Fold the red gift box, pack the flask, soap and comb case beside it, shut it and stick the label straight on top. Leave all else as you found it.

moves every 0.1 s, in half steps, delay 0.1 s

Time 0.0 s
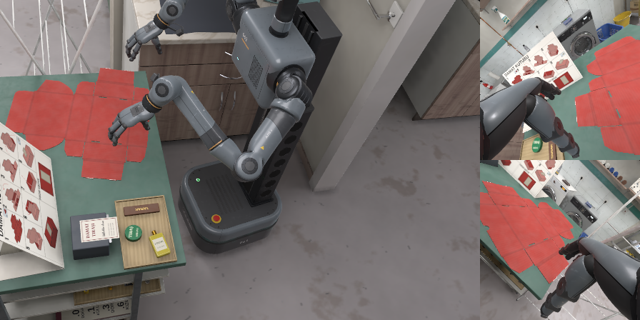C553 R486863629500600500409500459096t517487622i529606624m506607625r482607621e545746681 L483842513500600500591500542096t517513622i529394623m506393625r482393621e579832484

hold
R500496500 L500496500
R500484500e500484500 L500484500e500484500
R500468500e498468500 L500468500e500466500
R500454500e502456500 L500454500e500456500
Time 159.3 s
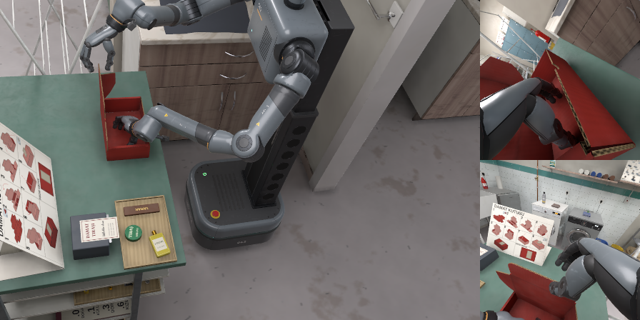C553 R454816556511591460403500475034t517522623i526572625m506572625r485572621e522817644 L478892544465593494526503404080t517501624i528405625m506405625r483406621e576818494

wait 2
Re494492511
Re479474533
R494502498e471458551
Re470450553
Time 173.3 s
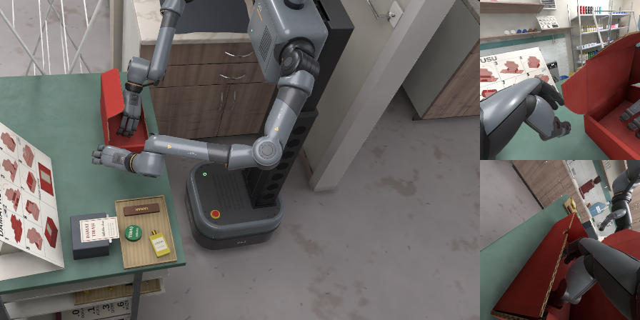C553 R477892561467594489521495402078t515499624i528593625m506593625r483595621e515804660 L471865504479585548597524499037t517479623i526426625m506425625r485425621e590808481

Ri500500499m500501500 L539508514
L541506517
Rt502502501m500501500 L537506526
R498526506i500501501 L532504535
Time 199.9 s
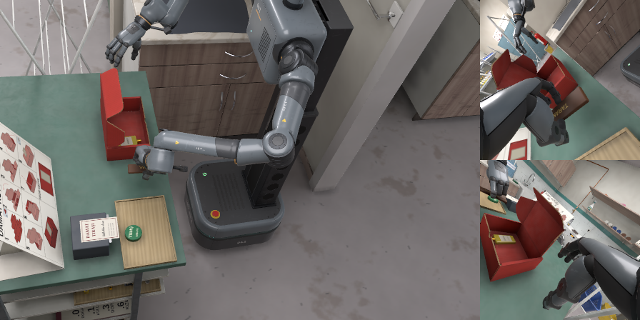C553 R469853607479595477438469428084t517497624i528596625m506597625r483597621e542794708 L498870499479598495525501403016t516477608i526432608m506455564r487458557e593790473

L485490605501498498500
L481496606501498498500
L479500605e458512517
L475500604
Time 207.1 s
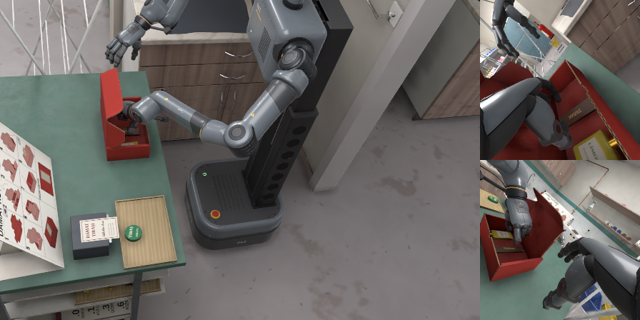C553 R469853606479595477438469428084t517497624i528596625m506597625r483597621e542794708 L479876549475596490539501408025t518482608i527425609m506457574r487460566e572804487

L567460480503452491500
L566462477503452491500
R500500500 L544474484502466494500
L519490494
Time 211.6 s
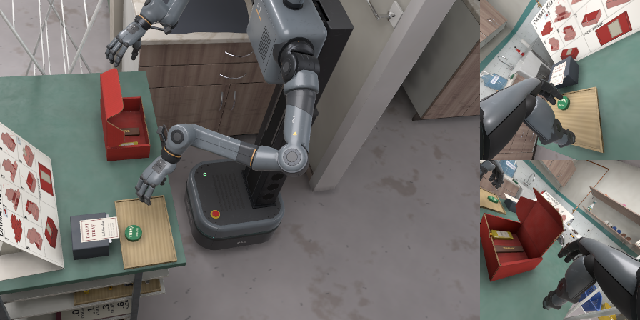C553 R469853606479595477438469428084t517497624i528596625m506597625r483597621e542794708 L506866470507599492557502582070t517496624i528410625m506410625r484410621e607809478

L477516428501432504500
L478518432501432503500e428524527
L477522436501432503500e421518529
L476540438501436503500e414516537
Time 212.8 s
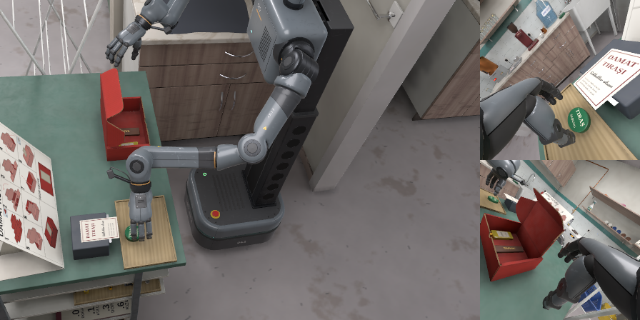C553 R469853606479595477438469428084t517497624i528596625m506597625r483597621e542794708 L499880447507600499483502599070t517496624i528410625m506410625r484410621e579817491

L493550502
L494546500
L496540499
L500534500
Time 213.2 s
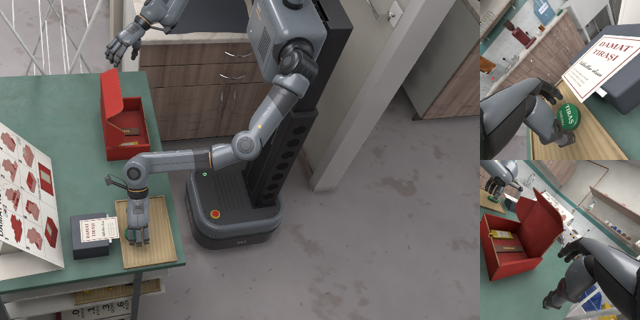C553 R469853606479595477438469428084t517497624i528596625m506597625r483597621e542794708 L498889448508600499483502599070t517496624i528410625m506410625r484410621e576819494

L499522502
hold
hold
L502510501498500499500
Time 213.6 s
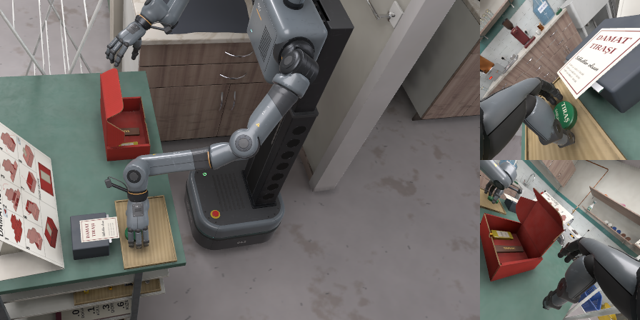C553 R469853607479595477438469428084t517497624i528596625m506597625r483597621e542794708 L498892448507600499483502599070t516497623i528410625m506410625r484410621e574819496

hold
Lt501497500i500502500m500502500r500502500
Lt500494500i500505500m500505500r500505500
hold
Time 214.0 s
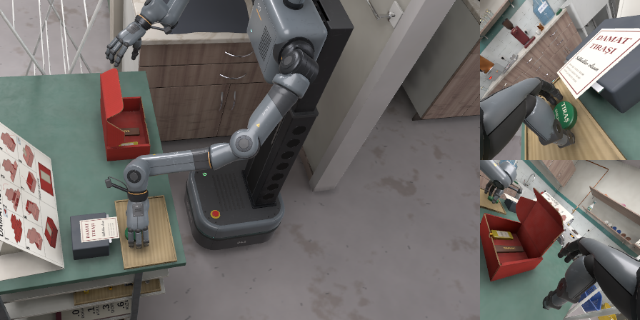C553 R469853607479595477438469428084t517497624i528596625m506597625r483597621e542794708 L498892448507600499483502599068t516496623i527412625m506412625r484412621e575819496

Lt500494500i500505500m500505500r500505500
Lt501494500i500505500m500505500r500505500
Lt501493500i500505500m500505500r500505500
Li500505500m500505500r500505500
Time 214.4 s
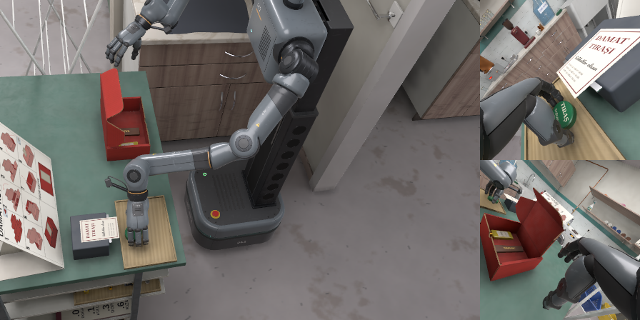C553 R469853607479595477438469428084t517497624i528596625m506597625r483597621e542794708 L497892448507600499484502599061t516495623i527416625m506418625r484418621e575819496

Li500505500m500505500r500505500
L503510497t501493501i500505500m500505500r500505500
Lt501493501i500505500m500505500r500505500
Li500505500m500505500r500505500
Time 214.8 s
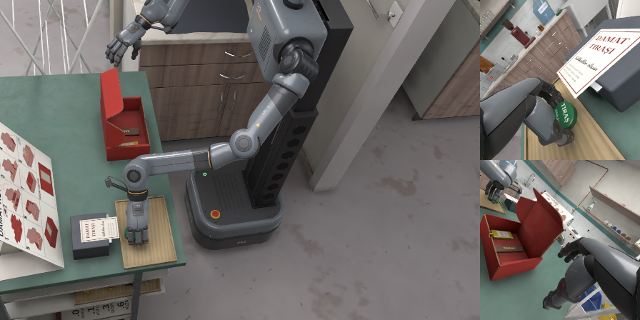C553 R469853607479595477438469428084t517497624i528596625m506597625r483597621e542794708 L497892448507600499484502599055t516493623i527421625m506424625r485424621e575819496

L503510499t501494500i500505500m500505500r500505500
Lt501499500i500505500m500501500r500505500
Li500505500r500505500
Li500505500r500505500
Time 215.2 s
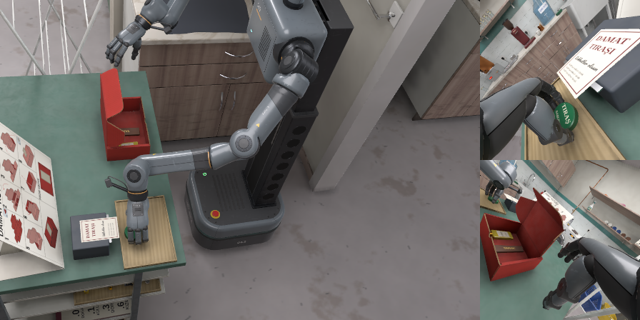C553 R469853607479595477438469428084t517497624i528596625m506597625r483597621e542794708 L497892448507600499484503599053t516494623i526424625m506426625r485430621e575819496

Li500505500r500505500
Lt501495500i500502499m500501499r500501500
Lt501487500i500505499m500503499r500499500
Lt502479499i499509498m500505499
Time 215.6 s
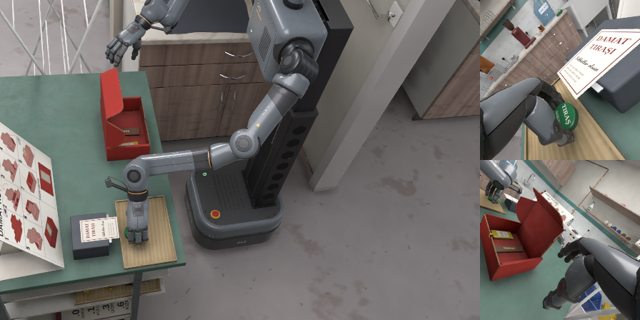C553 R469853607479595477438469428084t517497624i528596625m506597625r483597621e542794708 L497892448507600498484503599051t516494623i526426624m506427624r486433621e575819496

Lt502476498i499510498m500506499
Lt502476498i499512498m500506499
Lm500507499r500502500
Li499513498m500507498
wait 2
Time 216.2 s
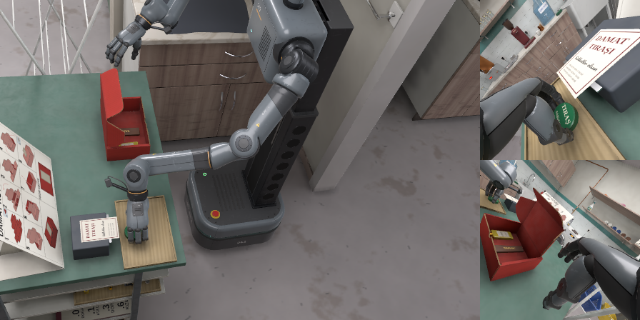C553 R469853607479595477438469428084t517497624i528596625m506597625r483597621e542794708 L497892448507600499484502599048t516492623i526427625m506429625r486434621e575819496

L503492499
L504472501
L507440505
L512422515500502500500e532484465
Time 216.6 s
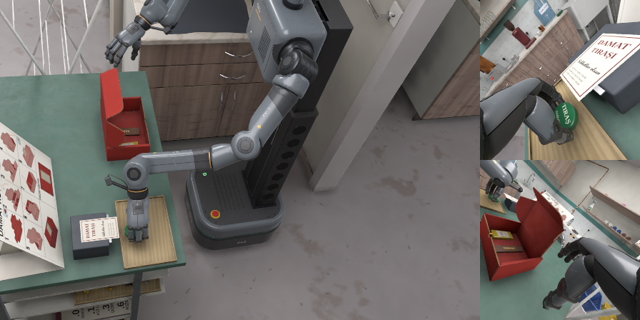C553 R469853606480595477438469428084t517497624i528596625m506597625r483597621e542794708 L498888448507600498483503599048t516492624i526426625m506428624r486434621e576819495

L511424534499510497500
L512440555499520496500
L509464580500532494500
L508482601501540492500
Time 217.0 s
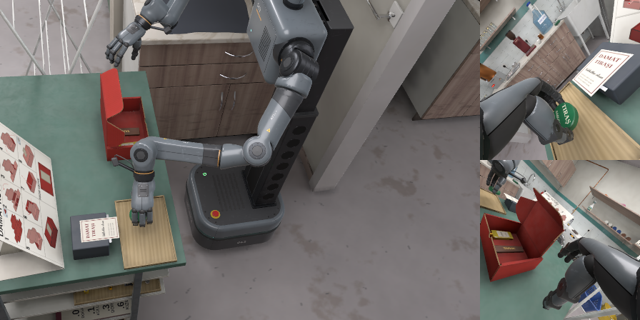C553 R469853606479595477438469428084t517497624i528596625m506597625r483597621e542794708 L500873459508600496497504600048t516492624i526426625m506428624r486434621e586818488

L510490612500546489500e529504491
L509490614499546491500e522502493
L509490614501546492500e516504497
L509492614502546490500e508506501
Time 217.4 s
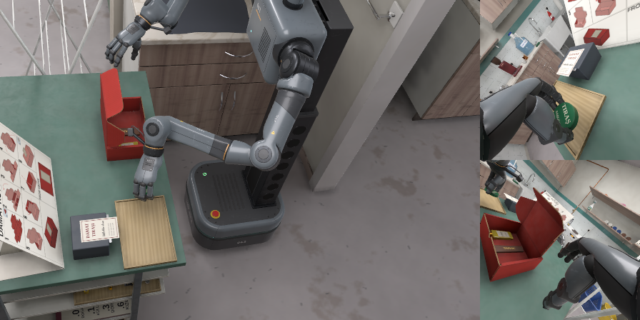C553 R469853606480595477438469428084t517497624i528596625m506597625r483597621e542794708 L502870483512599492531504595048t516492624i526426625m506428624r486434621e592819487

L510492612499546491500e501504503
L508492613501546492500e496504505
L504492612501546492500e488506509
L499492613500546494500e480508514
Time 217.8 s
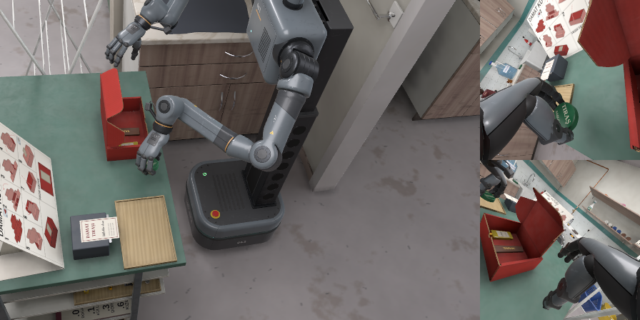C553 R469853606479595477438469428084t517497624i528596625m506597625r483597621e542794708 L503868507515598487561502579048t516492624i526426625m506428624r486434621e591820488

L491496612501544496500e472508518
L484498609501542498500e466508522
L479500609500542500500e461508526
L474502607502542501500e459508530
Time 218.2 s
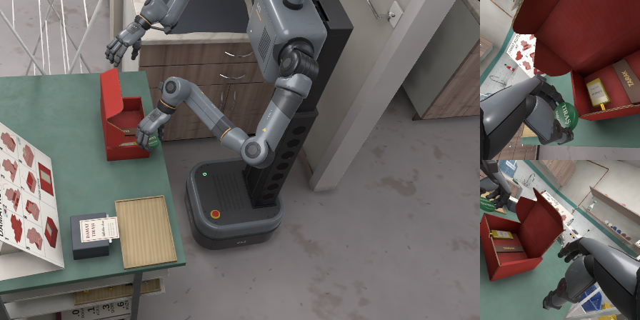C553 R469853606479595477438469428084t517497624i528596625m506597625r483597621e542794708 L500868528512598482581501558048t516492624i526426625m506428624r486434621e586821491

L467506603504538501500e456508533
L457510595508532503500e455506537
L443516586511524506500e454506543
L433520580514518507500e455506547
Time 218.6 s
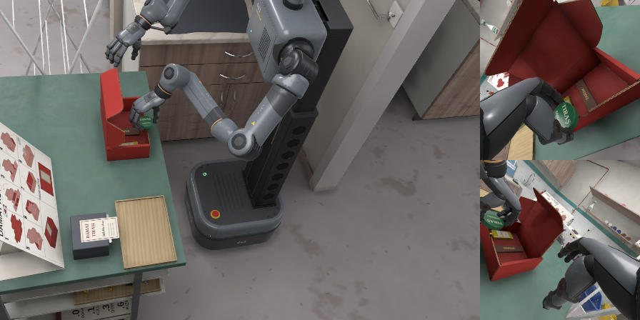C553 R469853606479595477438469428084t517497624i528596625m506597625r483597621e542794708 L492869550506598482594500535048t516492624i526426625m506428624r486434621e576823499

L428520576516516508500e456504550
L430520570514514507500e459500547
L456512544509510505500
L484504513
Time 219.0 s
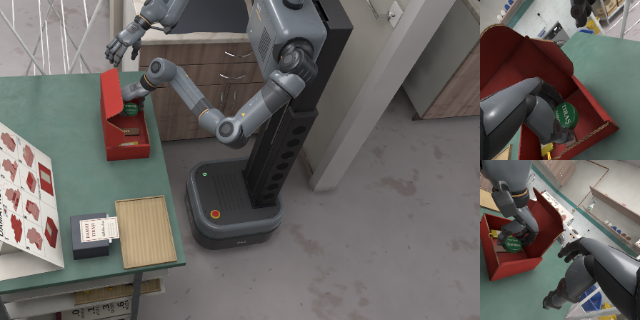C553 R469853607480595477438469428084t517497624i528596625m506597625r483597621e542794708 L476874567500600491597502523048t516492624i526426625m506428624r486434621e565823511

L499500497
hold
hold
hold
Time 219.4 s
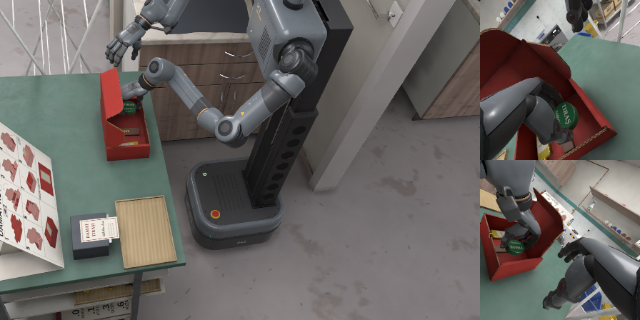C553 R469853606479595477438469428084t517497624i528596625m506597625r483597621e542794708 L476874566499600492597503523048t516492624i526426625m506428624r486434621e565823511

L498500499
L498500499
L498500499
hold
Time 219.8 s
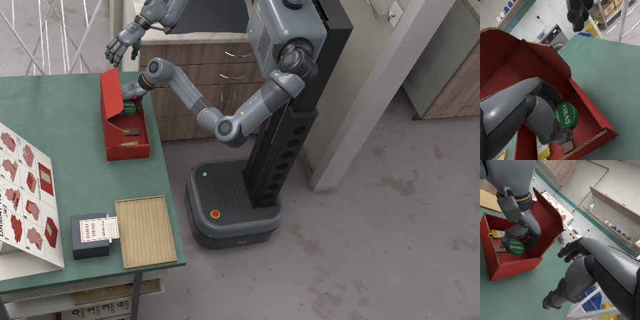C553 R469853606479595477438469428084t517497624i528596625m506597625r483597621e542794708 L476874566499600492597503523048t516492624i526426625m506428624r486434621e565823511

hold
hold
L496530501
L489560500502498501500
L487570500
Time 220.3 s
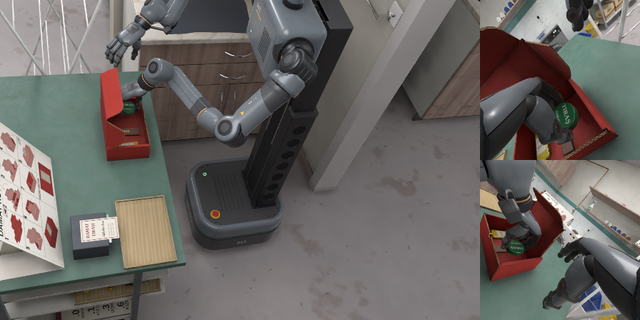C553 R469853606479595477438469428084t517497624i528596625m506597625r483597621e542794708 L475878566499600492597502523048t516492624i526426625m506428624r486434621e565825513

L490562498
L494550500
L498536499
L500518500
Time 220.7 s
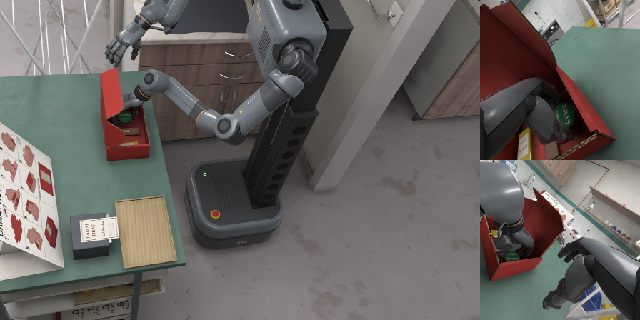C553 R469853606479595477438469428084t517497624i528596625m506597625r483597621e542794708 L473890566500600493597502524048t516492624i526426625m506428624r486434621e565827516

L501506498
hold
hold
L500500500
hold
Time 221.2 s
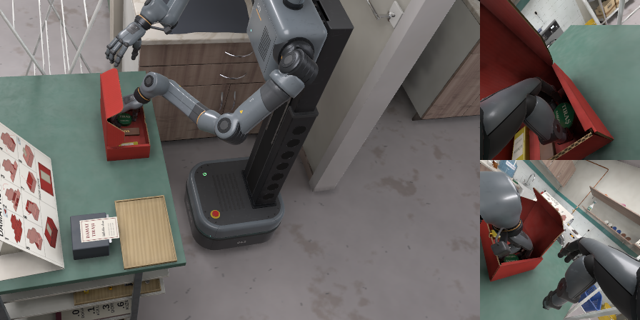C553 R469853606479595477438469428084t517497624i528596625m506597625r483597621e542794708 L473892566499600493597502524048t516492624i526426625m506428624r486434621e566827517

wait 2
Lt502480498i499511498
L500502500t501492500i500504499m500503499
L501502498t500501500i500499500m500499500
Lt500501500i500499500m500499500r500499500
Lt500502500i500499500m500498500r500497500
Lt500502500i500498500m500498500r500496500
Lt500504500i500495500m500495500r499494500
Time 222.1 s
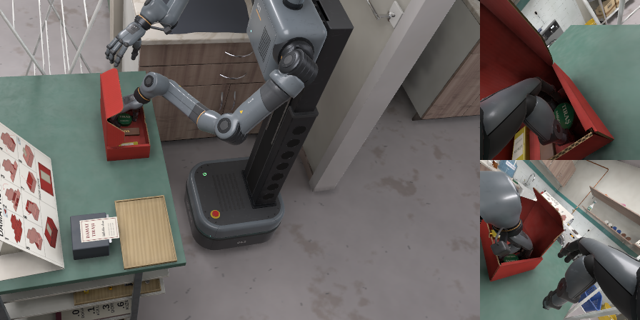C553 R469853606479595477438469428084t517497624i528596625m506597625r483597621e542794708 L473892566499600493597503524053t516494624i526424625m506426625r485432621e566827517

Lt501506500i501487500m500488500r499489500
Lt501506500i501486500r499488500
L500502500i501488499r499488500
L500502500t501500500i500495499r499491500
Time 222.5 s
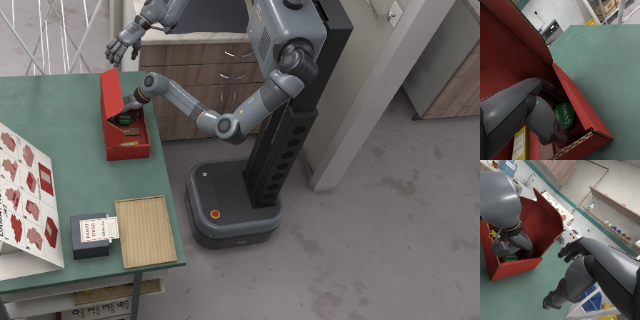C553 R469853606479595477438469428084t517497624i528596625m506597625r483597621e542794708 L473892566499600493597502524071t516499624i528410625m506414625r484419621e566827517

Lt501495500i500502500
Li500505500
Lt501494500
Lm500501500
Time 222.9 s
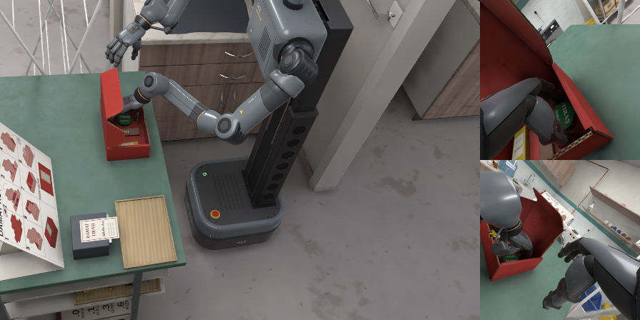C553 R469853606479595477438469428084t517497624i528596625m506597625r483597621e542794708 L473892566500600493597502524067t517497623i527413624m506414625r484413621e566827517

L498500499t501488501i500506501m500503500
Lt500496500i500500501m500499500
Lt500497500i500499500m500499500
Lm500498500
R498500499t500501500i500498500m500499500r500498500 L500498500t500498500i500500499m500502500r500501500
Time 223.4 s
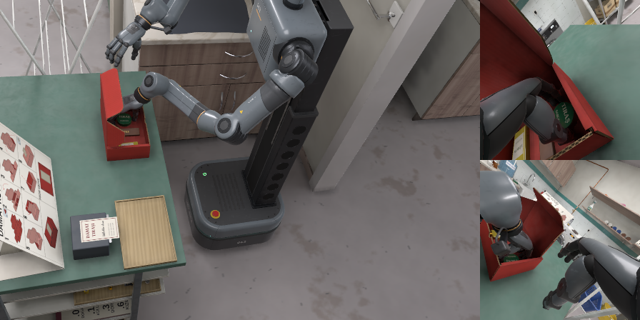C553 R469853606479595477438469428084t517497624i528596625m506597625r483597621e542794708 L473892566500600493597502524063t517493624i527414625m506414625r484413621e566827517

R480490484497506503500t500506500i499492500m500493500r501492500 L502466501497500501500t500499500i500501500m500501500r500504500
R455476466492514505500t500511500i499488500m500488500r501487500 L504424501496500499500t500493500i500504500m500502500
R442472453490514509500t500510500i499488500m500488500r501488500 L510406495494502498500t501485499i499508500m500504499r500503500
R442472449490508511500t500509500i500495500m500495500r500495500 L518412485492502497500t500497500i500503500m500503500e495478468
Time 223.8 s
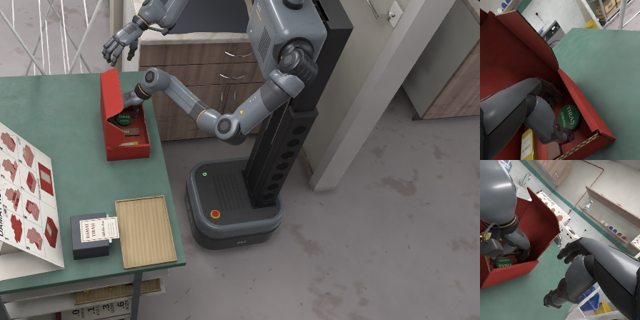C553 R464851603477594475435466432071t517502624i527589625m506591625r484589621e540798705 L474884566499600491597503524060t517491624i527415625m506415625r484416621e565826515

R446476444490504511500t500503500i500497500m500495500r500497500 L539438463491504495500e513482452
R448476443490502509500t500502500m500497500 L560466441491506495500e540488438
R466484460493500506500t500498500i500499500m500499500 L571484428491508495500e558490430
Rt500504500i500496500m500499500 L573488422489508496500e562484429
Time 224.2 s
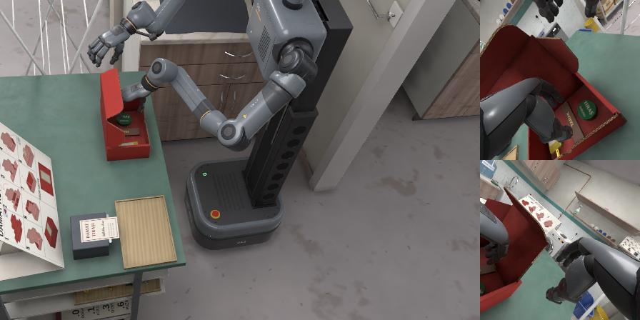C553 R451845590469590469435456438057t517509624i527583625m506583625r484583621e532807693 L483870557502599485598502520053t517488624i527418624m506418625r484417621e572822501

R501500498t500499500i500499500 L567490420491512497500e567474427
Rt500501500i500499500 L556492416495518496500
Rt500501500i500501500 L543496407497524497500
Ri500501500 L533498399499528497500
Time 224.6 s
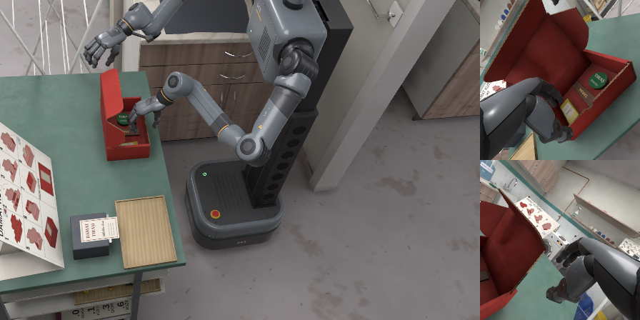C553 R450844589468589468436455438055t517510624i527581625m506582625r484582621e532807693 L496868539501598480600501509053t517488624i527418624m506418625r484417621e588815485

L527500397501532498500
L522498399502532501500e569416446
L508486414504526506500
L487474429510520512500
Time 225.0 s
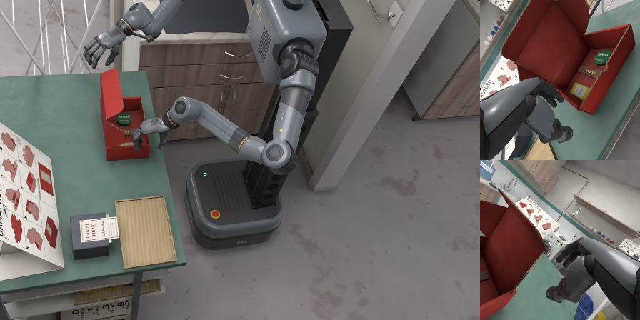C553 R450844589468589468436455438054t517511624i527582625m506582625r484582621e533807693 L501867517496598480599501486053t517488624i527418624m506418625r484417621e603798474

L468462448518516520500
L454452458523512525500
L445448463523510525500
L445448465523508525500
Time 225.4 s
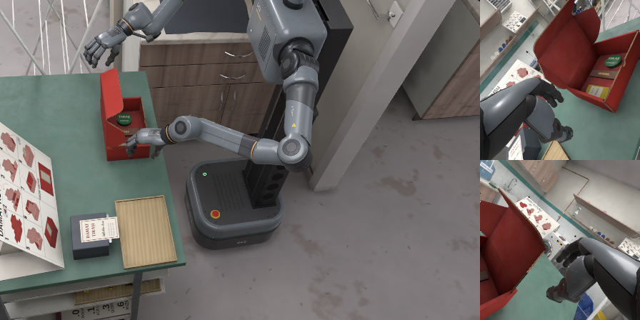C553 R450845589468589468436455438054t517511624i527582625m506582625r484582621e533807693 L493859506480598494595518476053t517488624i527418624m506418625r484417621e607790471

L439448474523508525500
L433454484519506524500
L422462503513504522500
L416468520508502518500
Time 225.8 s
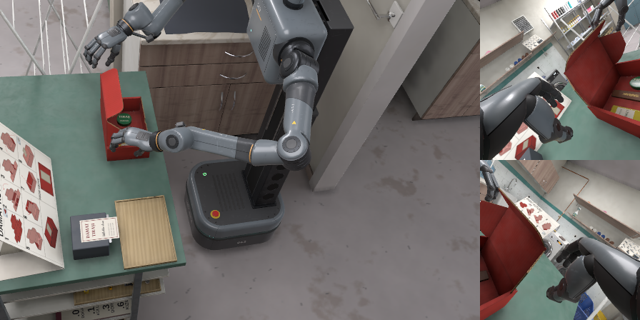C553 R450844589468589468436455438054t517511624i527582625m506582625r484582621e533807693 L481849502465593509590536474053t517488624i527418624m506418625r484417621e603789471

L439480520504500512500
L475492510
L499500502
hold
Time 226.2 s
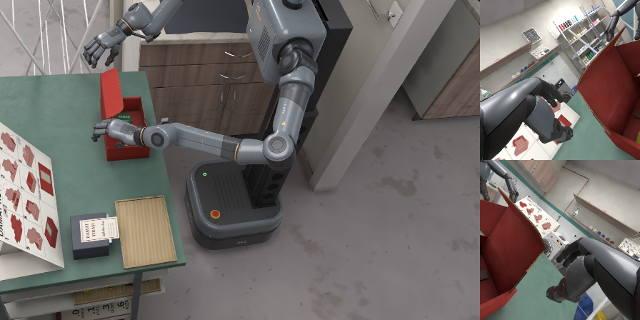C553 R450845589468589468436455438054t517511624i527582625m506582625r484582621e533807693 L468845505457589513586545475053t517488624i527418624m506418625r484417621e596795474

hold
hold
hold
L499500502
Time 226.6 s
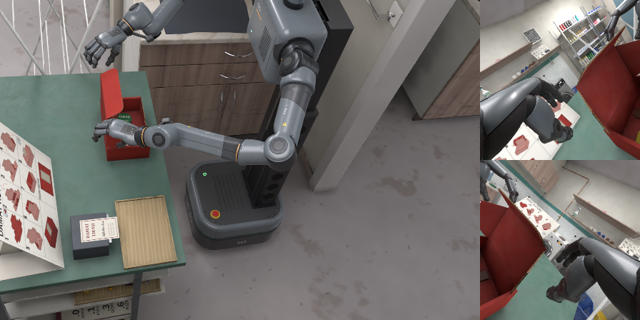C553 R450844589468589468436455438054t517511624i527582625m506582625r484582621e533807693 L469845505457589512586545475053t517488624i527418624m506418625r484417621e596795474

hold
hold
hold
hold
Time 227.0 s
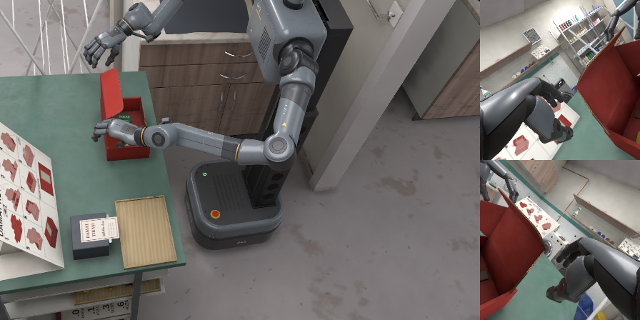C553 R450844589468589468436455438054t517511624i527582625m506582625r484582621e533807693 L469845505457589512586545475053t517488624i527418624m506418625r484417621e596795474

R502504471 L488504527
R507506445500502500500 L480506554
R511506436 L480508561
R514506439 L486506557
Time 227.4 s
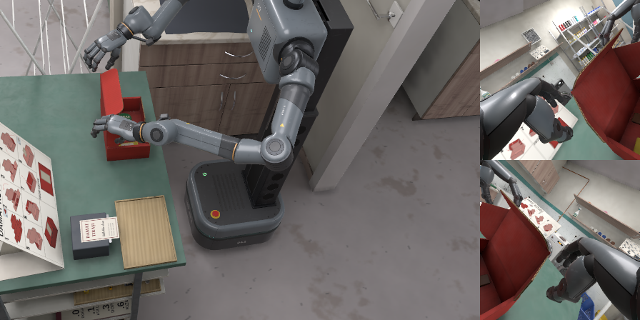C553 R451845582468589469436455438054t517511624i527582625m506582625r484582621e531812686 L466846513457589512586545476053t517488624i527418624m506418625r484417621e592802477

R516506444 L488506555
R518510451 L492508550
R517522470 L500522534
R515534488 L506532517
